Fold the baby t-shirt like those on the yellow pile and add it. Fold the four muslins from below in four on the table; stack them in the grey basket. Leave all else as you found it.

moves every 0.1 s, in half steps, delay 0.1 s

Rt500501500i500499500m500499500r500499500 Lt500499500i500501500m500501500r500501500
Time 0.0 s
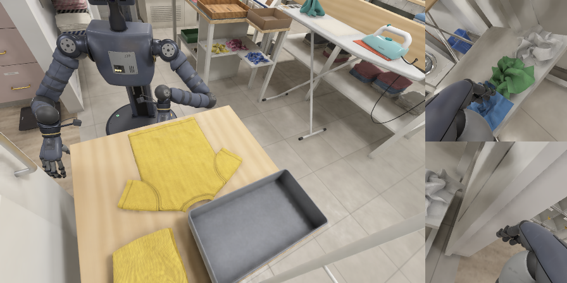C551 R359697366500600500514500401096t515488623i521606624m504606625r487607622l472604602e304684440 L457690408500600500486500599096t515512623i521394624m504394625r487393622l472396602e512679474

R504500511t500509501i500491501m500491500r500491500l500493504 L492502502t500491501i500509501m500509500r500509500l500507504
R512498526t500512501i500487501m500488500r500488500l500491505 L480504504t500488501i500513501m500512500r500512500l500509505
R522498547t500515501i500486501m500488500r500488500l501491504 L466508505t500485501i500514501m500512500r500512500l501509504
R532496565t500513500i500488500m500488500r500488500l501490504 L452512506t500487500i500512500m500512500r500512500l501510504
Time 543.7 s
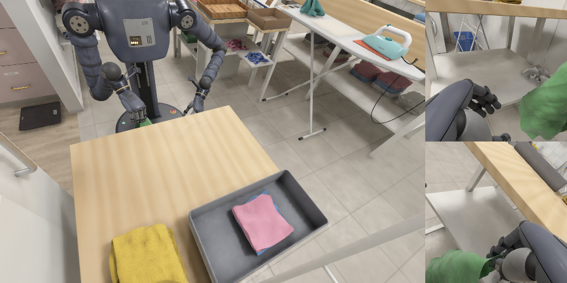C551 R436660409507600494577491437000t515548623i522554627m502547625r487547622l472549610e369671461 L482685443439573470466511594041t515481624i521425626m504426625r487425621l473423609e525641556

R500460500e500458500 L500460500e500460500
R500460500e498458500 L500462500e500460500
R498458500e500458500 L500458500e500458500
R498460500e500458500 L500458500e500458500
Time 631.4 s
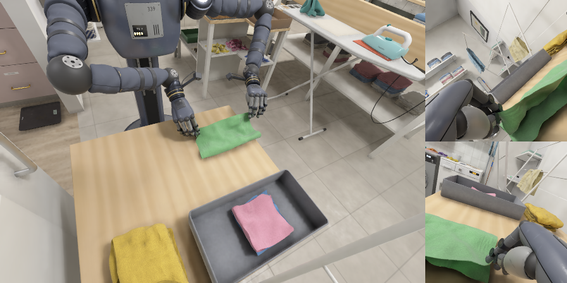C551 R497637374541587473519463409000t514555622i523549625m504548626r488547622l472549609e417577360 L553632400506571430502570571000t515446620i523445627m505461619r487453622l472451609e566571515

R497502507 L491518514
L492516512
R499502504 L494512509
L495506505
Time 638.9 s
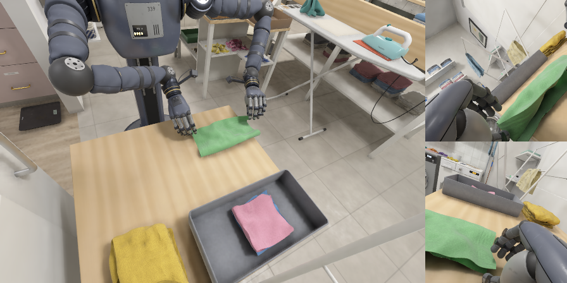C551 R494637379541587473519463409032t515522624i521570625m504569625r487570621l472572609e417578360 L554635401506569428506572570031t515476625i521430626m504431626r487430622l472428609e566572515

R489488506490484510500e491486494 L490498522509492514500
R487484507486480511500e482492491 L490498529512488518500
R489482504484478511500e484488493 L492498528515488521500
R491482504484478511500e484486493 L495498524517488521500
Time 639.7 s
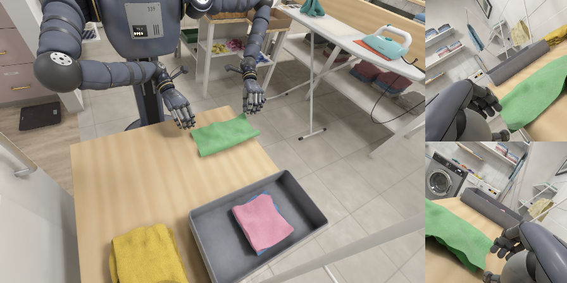C551 R490631381537587467547452426030t515524624i521569625m504569625r487570621l472572609e412574358 L551635411497582443483556581030t515476625i521431626m504431626r487430622l472428609e564563521

R504486499487482497500 L519480512522512498500
R506488499489484498500 L519478512518512498500
R505490497492486500500 L518478510516510501500
R505488497493488497500 L518480509514508499500
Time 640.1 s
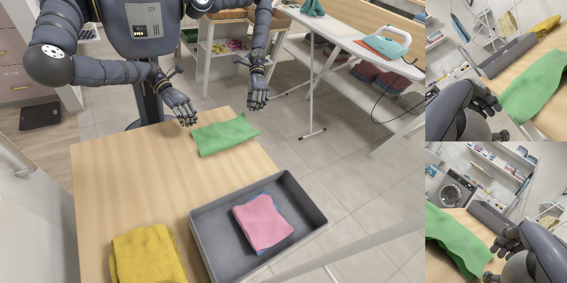C551 R491628381543583464556444438030t515524624i521569625m504569625r487570621l472572609e410569357 L555631414493590457491542590030t515476625i521431626m504431626r487430622l472428609e562557524

R505492497493490497500 L516484507512508500500
R504496499 L508486500
R502496500498498500500
L500498500500500500500
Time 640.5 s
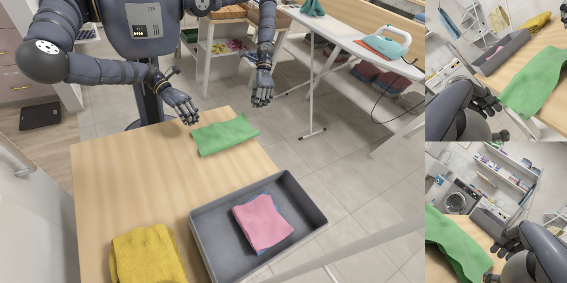C551 R493626380546581463559441445030t515524624i521569625m504569625r487570621l472572609e408567356 L558628416491593466496534594030t515476625i521431626m504431626r487430622l472428609e562550523

hold
L500500500
Re485526499
Re467552497
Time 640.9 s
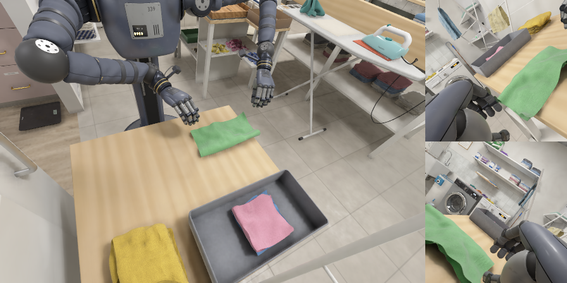C551 R493626380546581463559441445030t515524624i521569625m504569625r487570621l472572609e408566356 L558627416491593466496534594030t515476625i521431626m504431626r487430622l472428609e562550522

Re459568500
Re458572505
Re461572510
Re464570514
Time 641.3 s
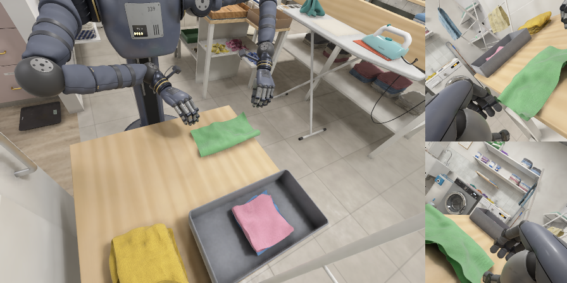C551 R493626380546581463560441445030t515524624i521569625m504569625r487570621l472572609e401579356 L558627416491593466496534594030t515476625i521431626m504431626r487430622l472428609e562550522

Re470560514
hold
hold
hold
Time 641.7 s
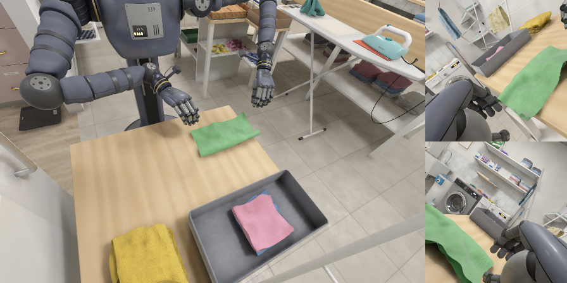C551 R493626380546581463560441445030t515524624i521569625m504569625r487570621l472572609e395591359 L558627416491593466496534594030t515476625i521431626m504431626r487430622l472428609e562550522

hold
R507500496500498498500 L508500500500506500500t500505500i500495500m500495500r500495500l500495500
R515500495498496498500 L518498500500514500500
R523500491498494498500 L529498500500524498500
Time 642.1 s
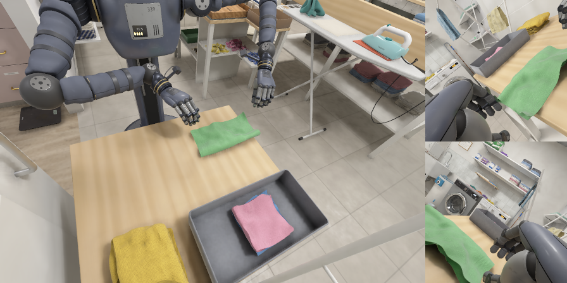C551 R494626379547580463560441446030t515524624i521569625m504569625r487570621l472572609e395590359 L559627416490593466498534594035t515478625i521428626m504428626r487428622l472425609e562551523

R528500488496492499500 L535500501500530498500
R528502488495492497500 L535498499500532498500
R526502488495492497500 L532498497500532498500
R520502490495490497500 L526498497500532498500
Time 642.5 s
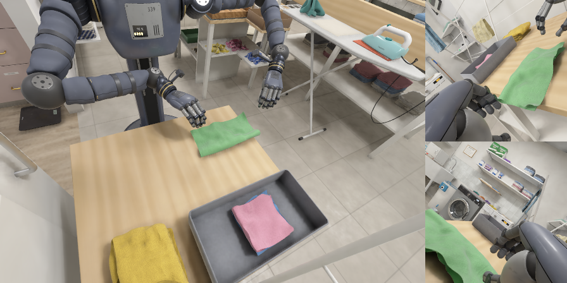C551 R500626377550579463562438451030t515524624i521569625m504569625r487570621l472572609e396590358 L566627416484594468519534592040t515481625i521426626m504426626r487425622l472423609e563558523

R517502492496490499500 L521498494500532498500
R509502496498492498500 L516500490495530497500
R505502497498494498500 L512502489489526498500
R502504498 L508506488482520502500
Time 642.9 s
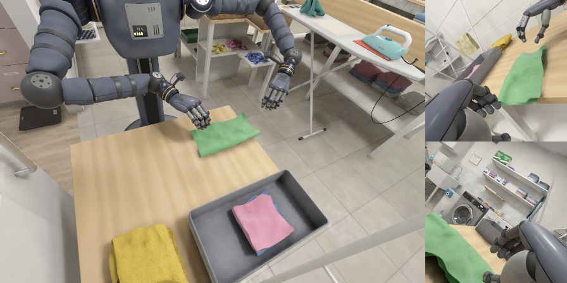C551 R503626376553577464564436457030t515524624i521569625m504569625r487570621l472572609e396589358 L570627414479593470540536584040t515481625i521426626m504426626r487425622l472423609e565566518

R500504500 L505510487476514503500
R500506500 L503518485472512504500
R500506500 L503522483470512504500
R500508500 L500526482468512504500
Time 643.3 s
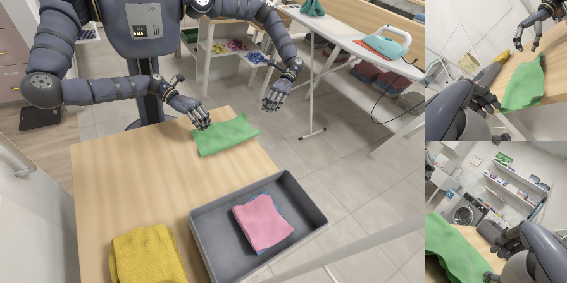C551 R503627376553577465564436458030t515524624i521569625m504569625r487570621l472572609e396589358 L571629411472586457548551571040t515481625i521426626m504426626r487425622l472423609e566572513

R500510500e502502502 L498528482470512504500
R498512500e502500502 L496530482470512504500
R498512500 L494530481470510504500e497548464
R500512500 L488532482470510504500
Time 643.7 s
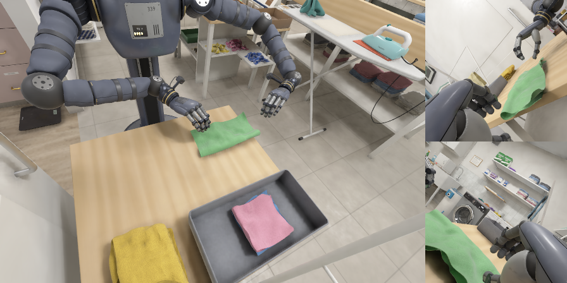C551 R503630376553577464564436458030t515524624i521569625m504569625r487570621l472572609e396590359 L570635406465573441552567553040t515481625i521426626m504426626r487425622l472423609e566583507

R500512500 L486530482472512502500
R500514500 L483528485474512503500
R500516500 L476526484478508502500
R500518500 L459524480488504500500
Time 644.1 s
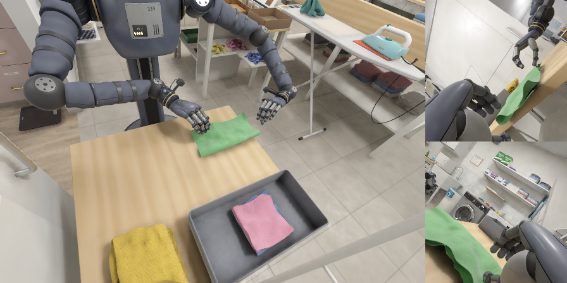C551 R503633376553577465564436458030t515524624i521569625m504569625r487570621l472572609e396592359 L567641402458559430553578533040t515481625i521426626m504426626r487425622l472423609e564594499

R498520500 L446518474
R498518502 L439510472
R498516500 L443504473
R500510500 L455500479
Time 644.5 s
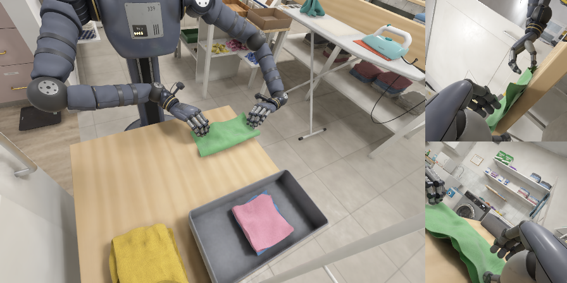C551 R503637376553577465564436458030t515524624i521569625m504569625r487570621l472572609e396594360 L556644397458556429554579530040t515481625i521426626m504426626r487425622l472423609e563598497

L469500486
R500502500 L484500493
hold
hold
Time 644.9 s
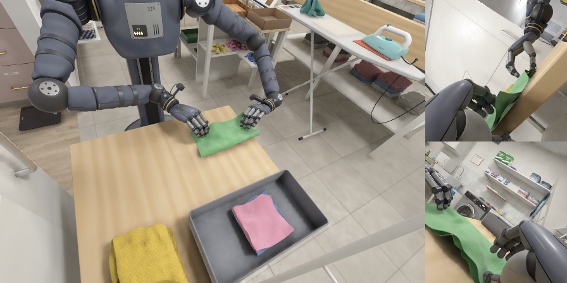C551 R503638376553577464564436458029t515525624i521569625m504569625r487570621l472572609e396595361 L550644394458556429554579530040t515481625i521426626m504426626r487425622l472423609e562599498

R500500500
Rt500499500 Lt500494500i500505500m500505500r500505500l501504500
L502496500t500493500i500506500m500506500l500505500
Rt500498500 L502494502t500494500i500506500m500506500r500505500l500505500
L502492502t500499500i500506500m500506500r500506500l500505500
L502494502t500501500i500506500m500506500r500505500l500505500
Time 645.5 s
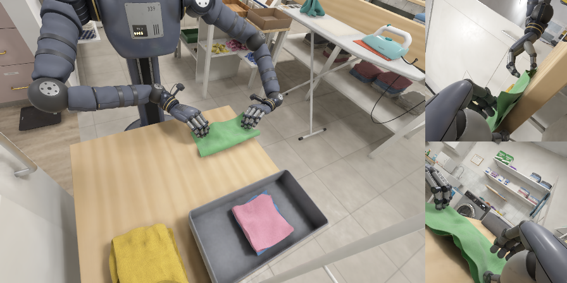C551 R503638376553577465564436458029t515525624i521569625m504569625r487570621l472572609e396595361 L550643394458556429554579530029t515475625i521431626m504431626r487430622l472428609e562599498

L504494501i500506500m500506500r500506500l500505500
L505494503i500506500m500506500r500506500l500505500
Rt500498501 L505494503i500506500m500506500r500506500l500506500
L502494502i500506500m500506500r500506500l500506500
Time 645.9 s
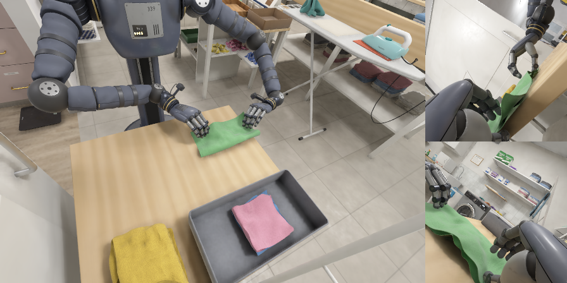C551 R503638376553577465564436458029t515525624i521569625m504569625r487570621l472572609e396595361 L551642394458556429554579530023t515476625i521439626m504439626r487438622l472434609e563598498

L502496502i500506500m500506500r500506500l500506500
L502496502i500506500m500506500r500506500l501506500
L504496501i500507499m500506499r500506500l501506500
L504498501i500507499m500506500r500506500l500506500
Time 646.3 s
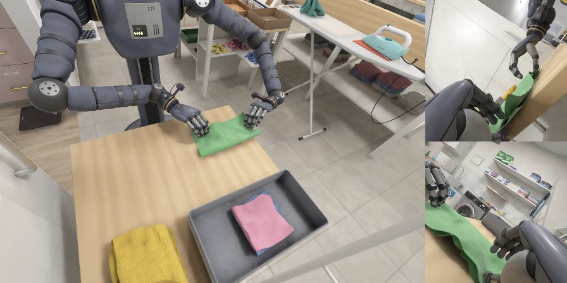C551 R503638376553577465564436458029t515525625i521569625m504569625r487570621l472572609e396595361 L552641395458556429554579530015t515476625i521446626m504446626r487445622l472442609e563597499

L505500503t501489498m501503499r500506500l500507500
Lt502472492i499512495m501506497
Lt504460483i498518491m501510494
L500500500t505461480i497519489m501511494
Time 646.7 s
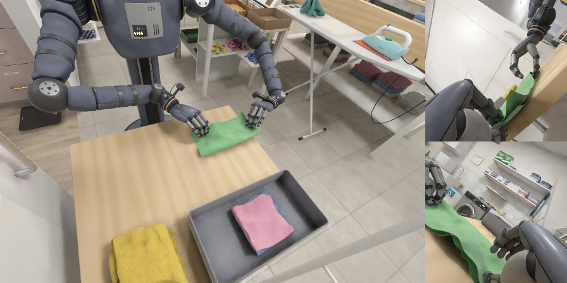C551 R503638376553577465564436458029t515525625i521569625m504569625r487570621l472572609e396595361 L553641395458556429554579530000t516468623i521454624m504452625r487452622l472450610e563597499

Lt505461480i497520488m501511494
Li497523488
Rt500497500 Lm502511494
Lt504465481i497525487
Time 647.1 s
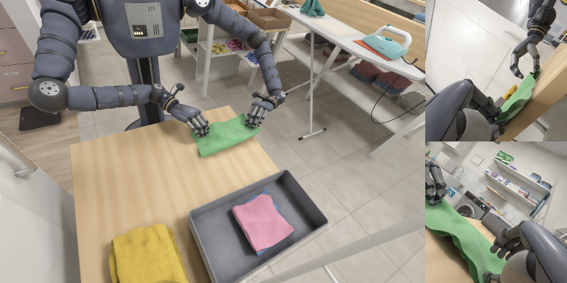C551 R503638376553577464564436458029t515525625i521569625m504569625r487570621l472572609e396595361 L553641395458556429554579530000t516462623i521450625m504453625r487453622l472451610e563597499

Lt504464481
hold
hold
Lt504464480
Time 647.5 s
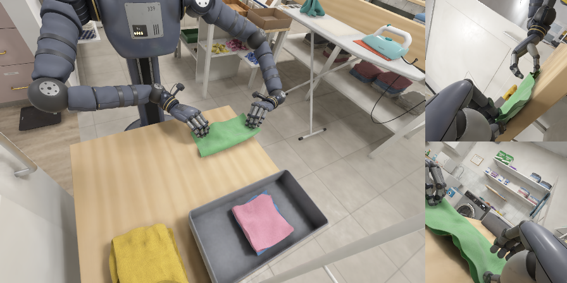C551 R503638376553577464564436458029t515525624i521569625m504569625r487570621l472572609e396595361 L553641395458556429554579530000t516462623i521451625m503454625r487453622l472451610e563597499

hold
hold
L498492498503502495500
L495482497506502491500
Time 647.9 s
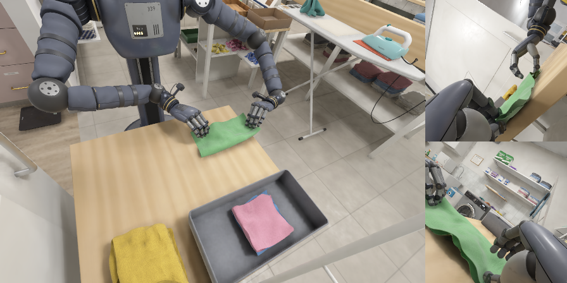C551 R503638376553577465564436458029t515525624i521569625m504569625r487570621l472572609e396595361 L553641395458556429554579530000t516462623i521451625m503454625r487453622l472451610e563597499

L491472496509502484500
L487466495510502480500
L484462491512502477500
L482460490514500477500
